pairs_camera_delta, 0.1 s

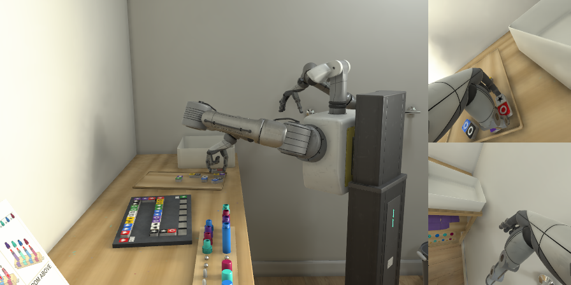R 409 -172 2201, 2 98 20, -72 -12 69, 104, tips 9 -10 133, 25 112 135, 7 113 135, -11 113 131. L 11 125 1930, 2 98 20, 100 -3 2, 30, tips 13 -17 134, 16 -79 135, 7 -47 73, -11 -43 65. Base. Camera 1349, -2 -98 -20

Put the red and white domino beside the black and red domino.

R: position x=+0 y=+0 z=+0 rotation rx=+0.1 ry=+0.0 rz=+0.0 | L: position x=-8 y=-18 z=-13 grip=-15 thumb thumb_x=+1 thumb_y=-17 thumb_z=-2 index index_x=+2 index_y=+17 index_z=-4 middle middle_x=+0 middle_y=+0 middle_z=-3 ring ring_x=+0 ring_y=-1 ring_z=-3 | base forward=+0 left=+0 turn_left=+0.0
